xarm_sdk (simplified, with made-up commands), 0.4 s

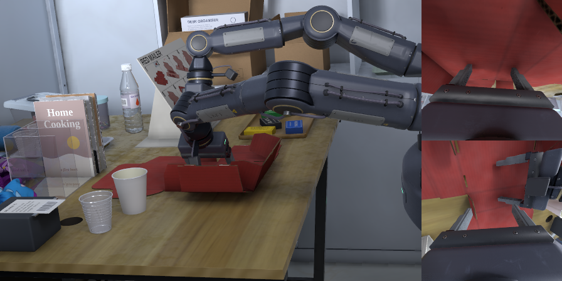R 676 -68 847, 1 31 -95, 3 95 31, 91. L 633 -5 768, -2 -58 -81, 100 -3 0, 89. Base. Camera 160 1603 1296, 27 -93 -26, -96 -25 -10
right.set_servo_cartesian([675.9, -68.5, 846.8, 161.9, 0.2, 178.3])
right.set_gripper_position(706)
left.set_servo_cartesian([633.0, -4.5, 768.2, -179.8, 35.7, 88.5])
left.set_gripper_position(691)
base.move(0.0, 0.0, 0.0)

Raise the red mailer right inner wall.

right.set_servo_cartesian([629.3, -129.3, 853.6, 168.9, -0.1, 178.2])
right.set_gripper_position(850)
left.set_servo_cartesian([632.2, -4.4, 754.5, -178.3, 34.8, 89.3])
left.set_gripper_position(695)
